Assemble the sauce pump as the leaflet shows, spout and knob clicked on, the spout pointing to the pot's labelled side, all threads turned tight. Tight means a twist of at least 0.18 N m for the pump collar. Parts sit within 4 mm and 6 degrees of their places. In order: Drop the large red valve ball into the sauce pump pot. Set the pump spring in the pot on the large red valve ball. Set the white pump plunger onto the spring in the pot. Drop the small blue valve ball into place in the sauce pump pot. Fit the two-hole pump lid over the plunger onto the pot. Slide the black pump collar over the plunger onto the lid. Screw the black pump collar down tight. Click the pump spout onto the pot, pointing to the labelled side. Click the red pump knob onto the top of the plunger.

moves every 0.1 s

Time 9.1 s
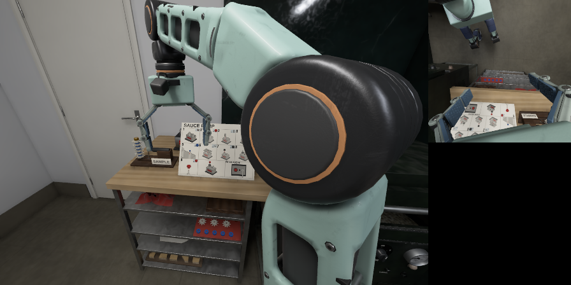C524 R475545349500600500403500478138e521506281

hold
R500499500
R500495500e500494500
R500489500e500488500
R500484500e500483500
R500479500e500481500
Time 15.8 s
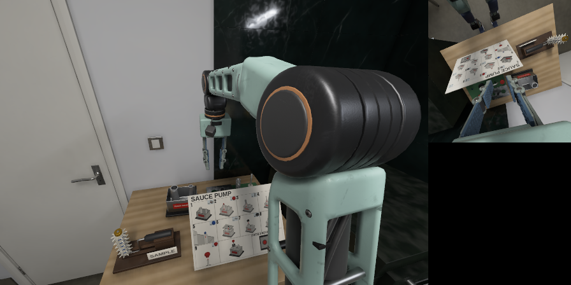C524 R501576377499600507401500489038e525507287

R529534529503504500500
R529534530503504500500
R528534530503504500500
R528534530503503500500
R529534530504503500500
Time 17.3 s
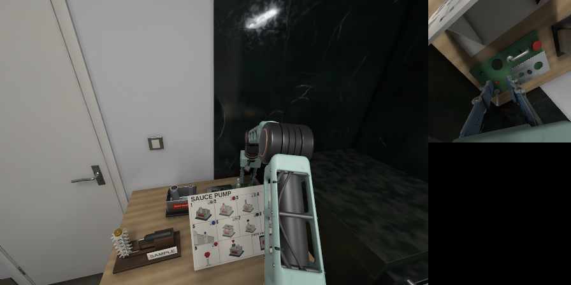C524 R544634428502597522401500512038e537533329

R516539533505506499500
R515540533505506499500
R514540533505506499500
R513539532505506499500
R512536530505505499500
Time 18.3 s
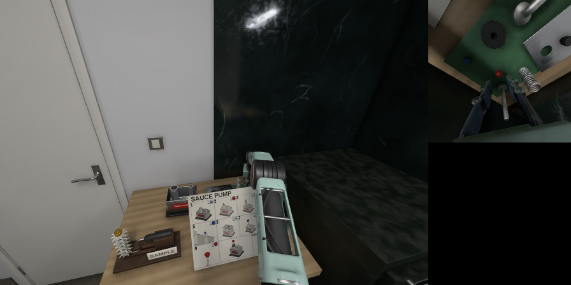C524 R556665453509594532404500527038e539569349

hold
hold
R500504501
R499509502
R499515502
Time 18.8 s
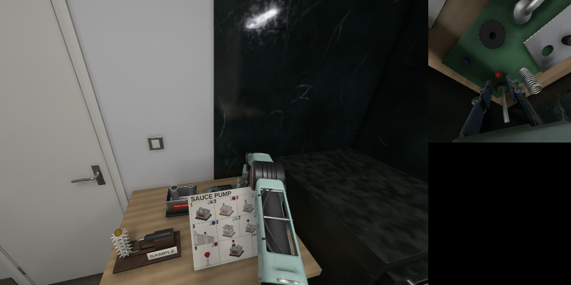C524 R555668454509594533404500528038e539570349

R499518501
R500516500
R500511500
hold
hold
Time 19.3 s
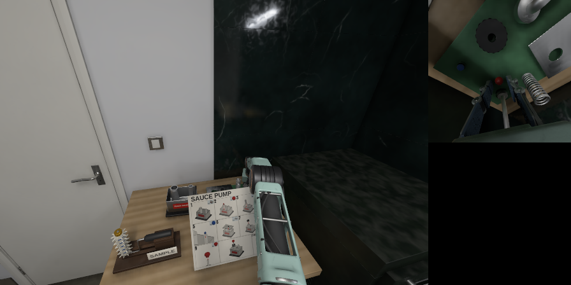C524 R555674454509594533404500528038e539575351

R500500500
hold
R500500500500500500479
hold
hold
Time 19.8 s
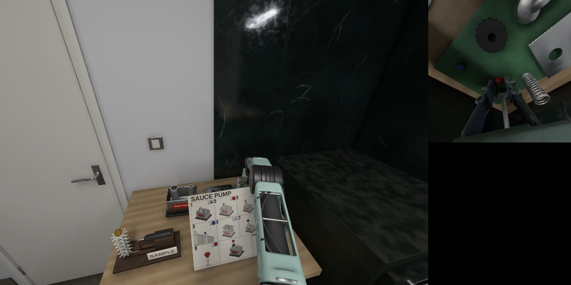C524 R555674454509594533404500528022e539575351

hold
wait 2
R500499500
R499494500
R495487498
R482482493
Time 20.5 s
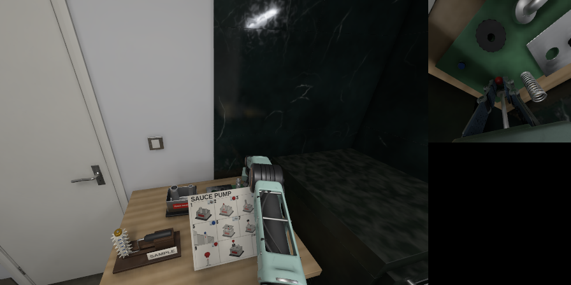C524 R554671454509594533404500528021e539572350

R467479488
R456477485
R453477485
R451478486
R451477487e475477488
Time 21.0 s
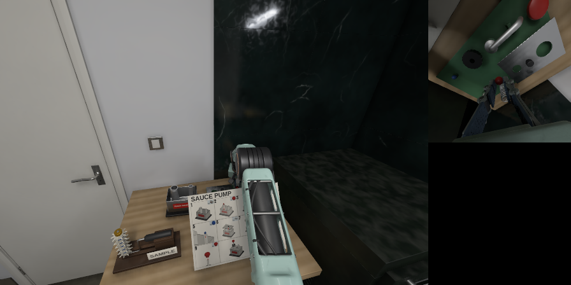C524 R532659446509594534404500528021e525555344

R450477488e475481488
R449478490e474485489
R449479491
R449479491
R450478490
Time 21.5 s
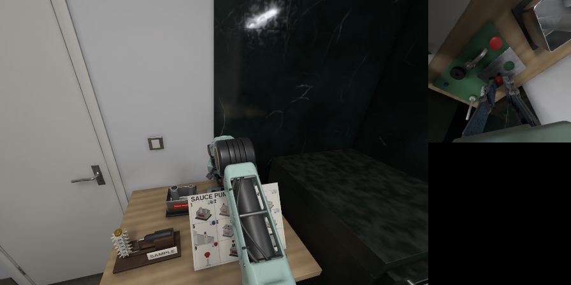C524 R504647440509594533404500528021e511546338

R450478491
R449480491
R447484490
R447486490
R446489489
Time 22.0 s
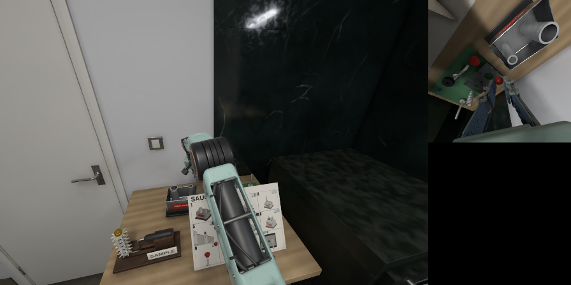C524 R476636434509594533404500528021e497545332

R446493488
R446497488
R449499489
R455501490
R468502493500499500500
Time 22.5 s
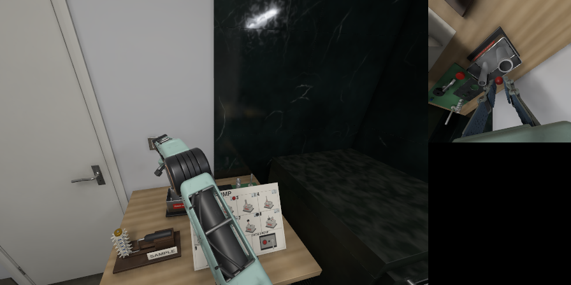C524 R448635427509594533404500528021e483552329

R481501496
R492500498
R497500499
hold
hold
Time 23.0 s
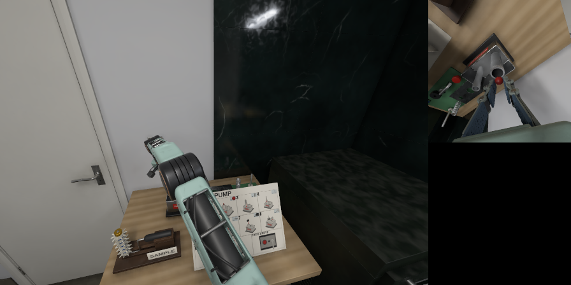C524 R442635426509594533404500527021e481554329

R501505498
R501509497
R500511497
R500510499
R501507500
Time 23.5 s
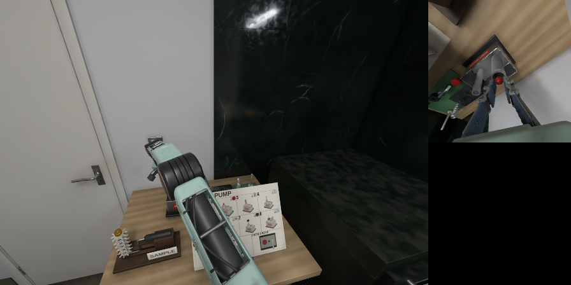C524 R442639425509594533404500527021e480554329

hold
R500500500
hold
R500500500500500500510
hold
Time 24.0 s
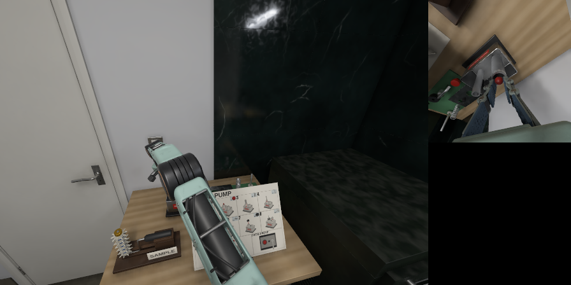C524 R442640425509594533404500527024e480554329

R500500500
hold
R500499500
R500494500
R503488502500500500516
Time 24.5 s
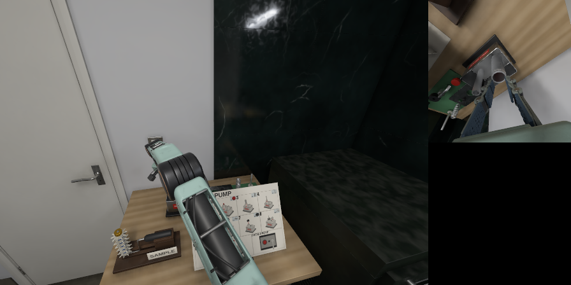C524 R442638425509594533404500527031e480554329

R517487508501499500500
R533490514
R545493519501499500500
R548496520501499500500
R549499520501499499500
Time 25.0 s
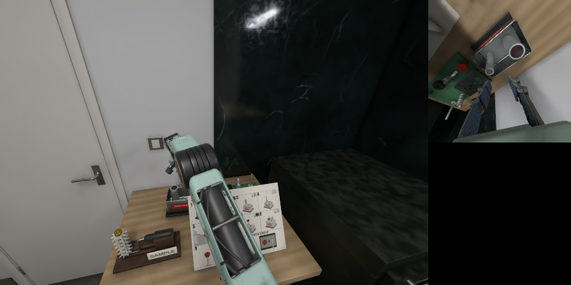C524 R463634434509593535403500525047e490549331

R549501519501499499500
R550505519502498500500
R549508519502498500500
R549512518
R549514518501499499500
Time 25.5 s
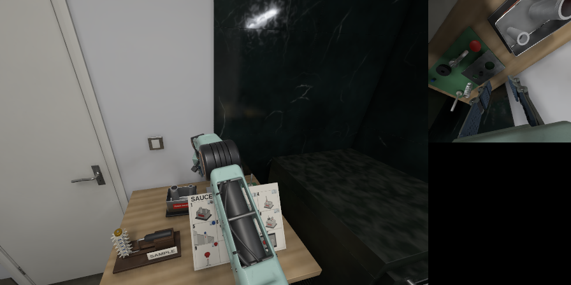C524 R490638445508593537403500523047e503548337

R549514517502498499500
R549513517
R549513517502499500500
R549514518
R549513518501499500500
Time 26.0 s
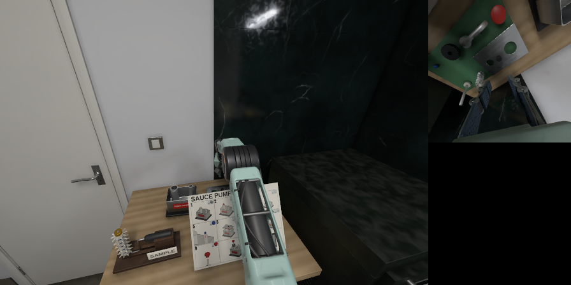C524 R517646455508591540402500520047e517554343

R547513518501499500500
R546512517502499499500
R540511515
R528508511
R517505507
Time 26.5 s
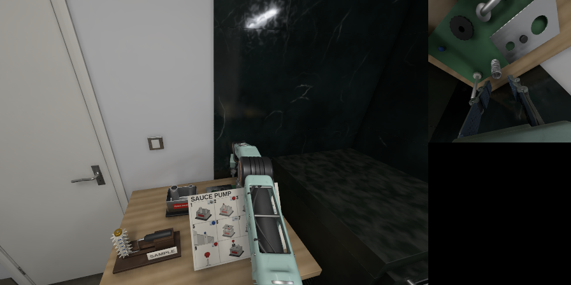C524 R538651463508591541402500519047e530566349

R508502503
hold
hold
hold
R499505500
R499511500
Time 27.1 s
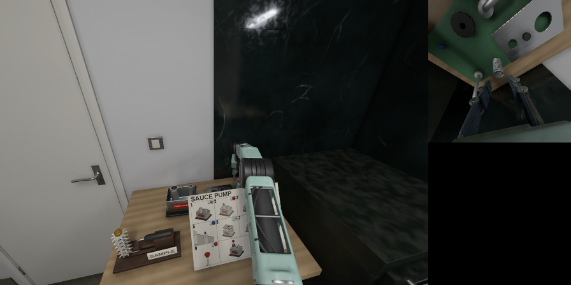C524 R539652463508591541402500519047e531567349

R499519500500499500500
R499523500
R500521500
R500514500
hold
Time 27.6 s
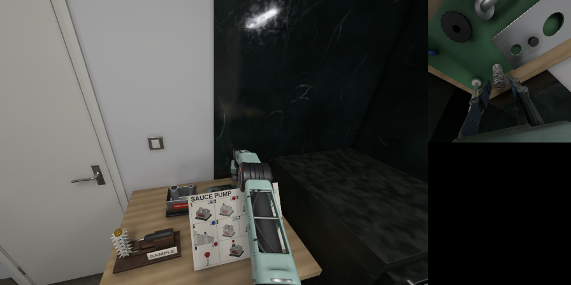C524 R538662463508591541402500518047e531572351

R500501500
hold
hold
R500500500500500500480
hold
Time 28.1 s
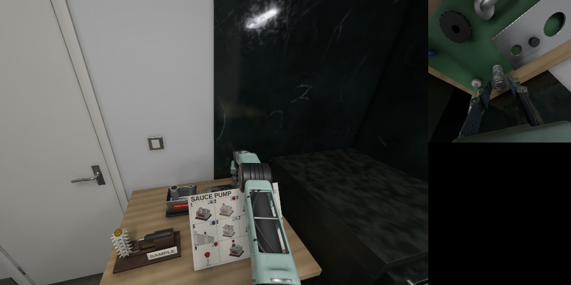C524 R538663463508591542402500518040e531572351

hold
hold
R500499500
R500494500
R499487500500500500496
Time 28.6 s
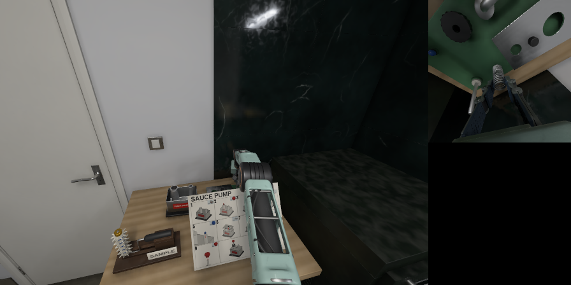C524 R538661463508591542402500518030e531572350

R495479498
R487475495
R473473490
R462474485
R456475482
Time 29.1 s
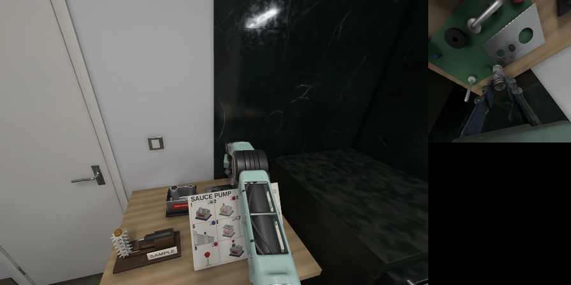C524 R525647458508590542402500518030e524559346

R456476482e478473486
R456477483e479477486
R454477483e478480485
R454478483
R454479483
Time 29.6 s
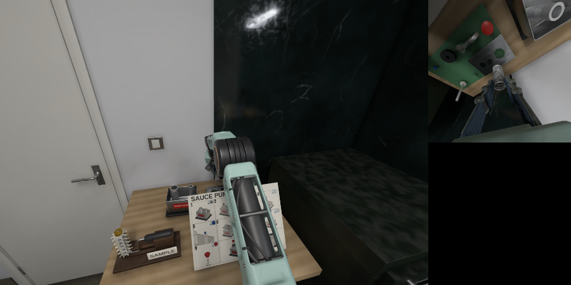C524 R500635448508591542402500518030e512546338

R454480483
R454481483
R453482483
R452484483
R452487482
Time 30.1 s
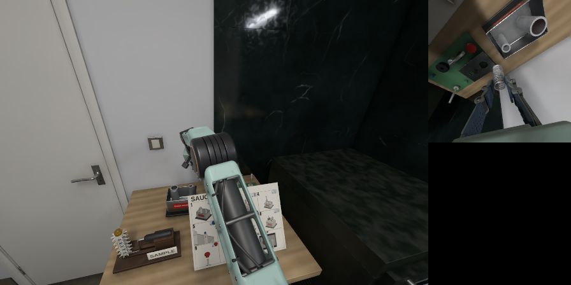C524 R474625438508591542402500518030e499540330

R451490481
R451494480
R452498480
R455502480
R460503483
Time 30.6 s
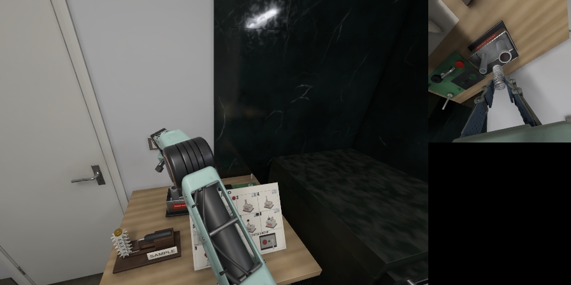C524 R449623427508591541402500518030e487541324

R471502488
R484502492
R493501497
R498500499
hold
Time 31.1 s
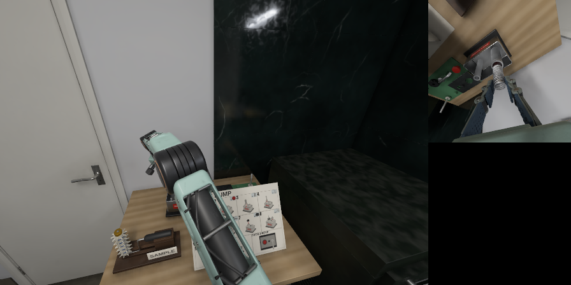C524 R442624424508591541402500518030e482543322

hold
R500501501499500501500
R500504502
R501510502499500501500
R501516501499500501500
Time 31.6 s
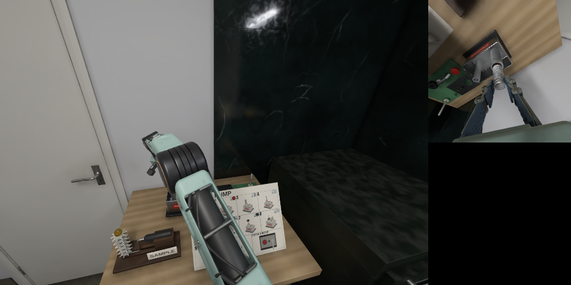C524 R442627424506591540402499518030e483544323

R501519500
R500520500
R500519500
R500518500
R500515499
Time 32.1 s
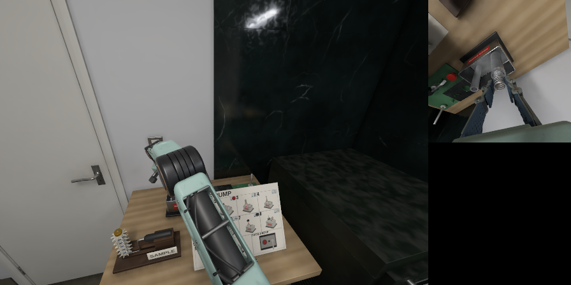C524 R442638424506592540402499518030e482548325

R500510499
R500504500
R500501500
hold
hold
R500499500500500500510
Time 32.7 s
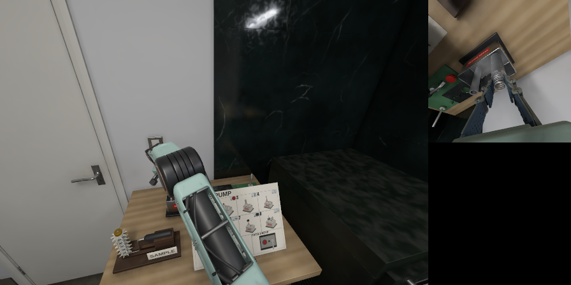C524 R442640424506592540402499518030e481548325

hold
hold
hold
R500497500
R500491500
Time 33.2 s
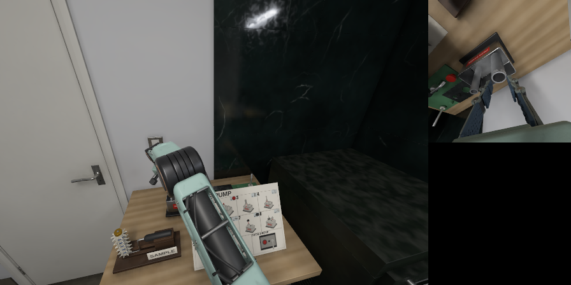C524 R442639424506592540402499518040e481548325

R505485502
R515482505
R529486510501500500488
R542493514
R550500517502500499500
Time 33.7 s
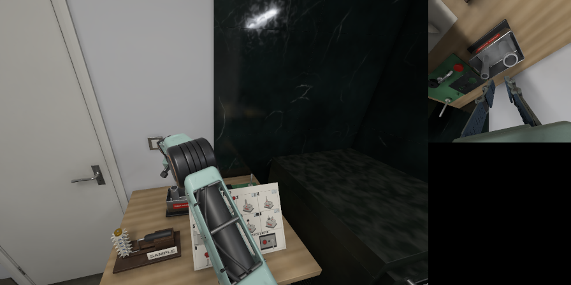C524 R457632430506591541402499518028e488543326

R552501518
R551501517502500499500
R552501517
R552502517502500499500
R551502518503500499500
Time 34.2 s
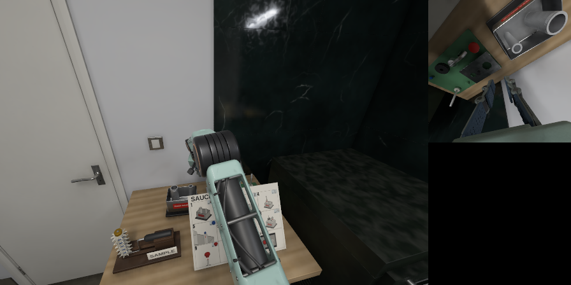C524 R486633440507589545402499518028e501539329

R550503518503499500500
R550503518503499500500
R551503517503500499500
R551503517503500499500
R551504518503500499500
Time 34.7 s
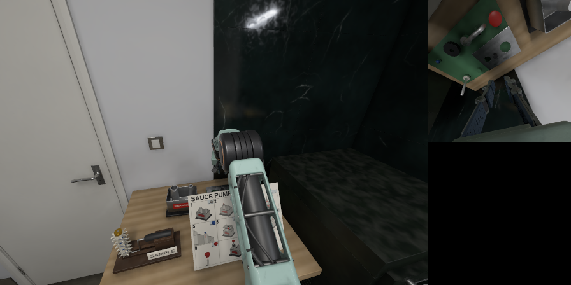C524 R514635450508587550401499517028e515540334

R551505518502500499500
R551506518502500499500
R551507518503500500500
R551509518503500500500
R550510518503499499500
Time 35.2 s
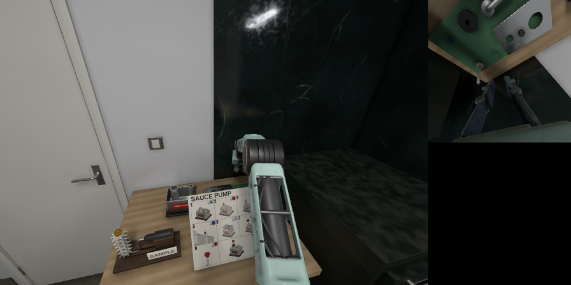C524 R542639460509584553401500517028e531548341

R548510518503499499500
R544510516503500499500
R535508512503500500500
R523506508502500500500
R513503505
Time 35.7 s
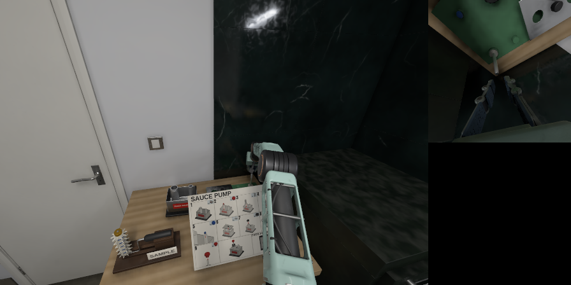C524 R560643467509582556401499516028e543559345

hold
hold
hold
R499505500
R499512500
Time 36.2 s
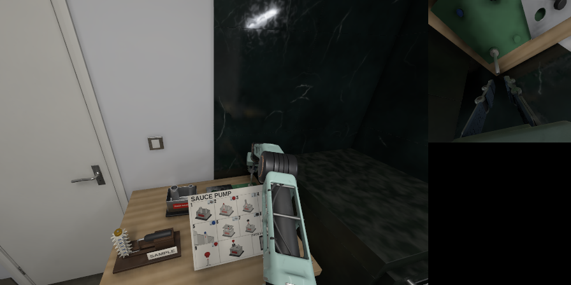C524 R561645468509582556401500516028e544560345

R499521500
R500525500501500499500
R500522500
R499515500
R499507500
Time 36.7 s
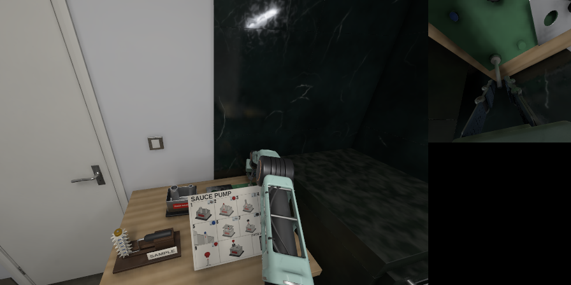C524 R561655468510582557401500516028e543565347

hold
hold
hold
R500500500500500500472
hold
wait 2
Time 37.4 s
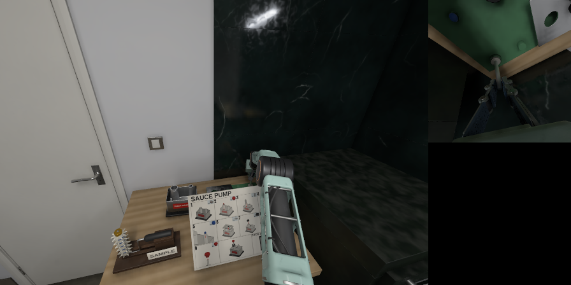C524 R560655468510582557401501516012e543565347

hold
hold
R500496500
R500490500
R491483497
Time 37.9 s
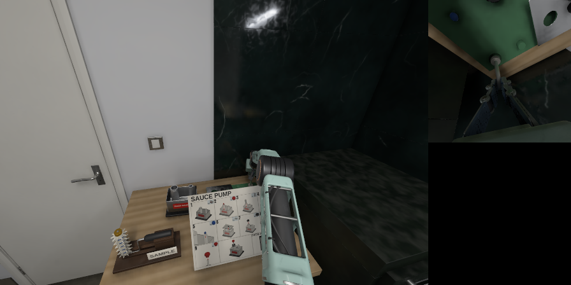C524 R560654467510582557401501516011e543564347

R475481492
R460480488
R454480485e473470489
R452479484
R451480484
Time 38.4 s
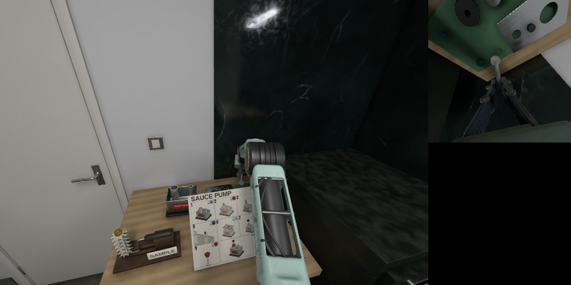C524 R540643461510581557401501516011e531549341

R451480484
R452480484
R452480484
R451480483
R452480483
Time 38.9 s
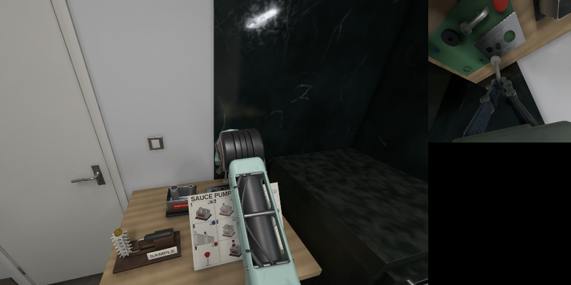C524 R513632451510582557401500516011e513538332

R452479483
R452479483
R451480483
R452481483
R451482483
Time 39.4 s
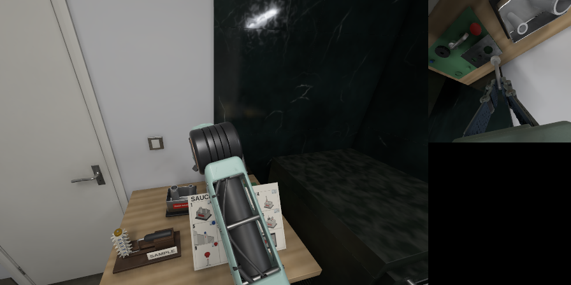C524 R487621441510582557401500516011e499532322

R450485483
R450489483
R450493482
R450497481
R450500481
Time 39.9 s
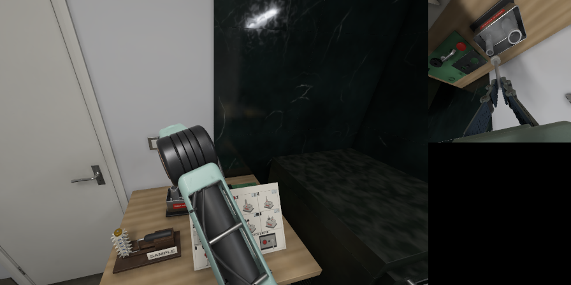C524 R459615431510582557401500516011e486533315

R454503483
R463503486
R476502491
R488502495
R495501498
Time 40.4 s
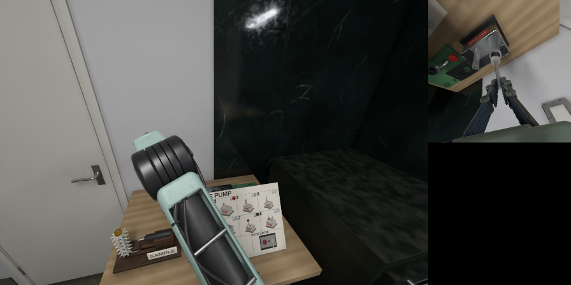C524 R442617424510582557401500516011e478536312

hold
hold
hold
R501504501500500501500
R502510500
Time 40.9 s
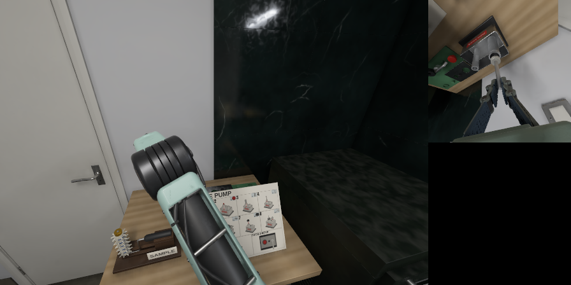C524 R442618424509582557401499516011e478536312

R501516500
R500519500
R500521500
R500523499
R500525500
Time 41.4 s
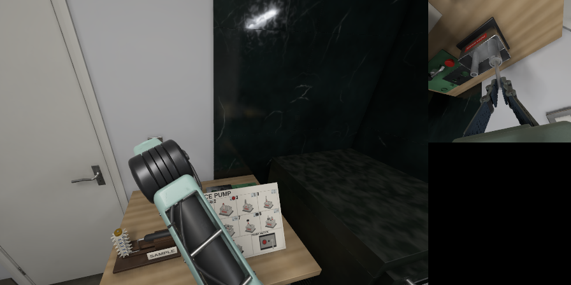C524 R442627425508581558401499516011e476539313

R500522500
R500518500
R501516500
R500517500
R500518500
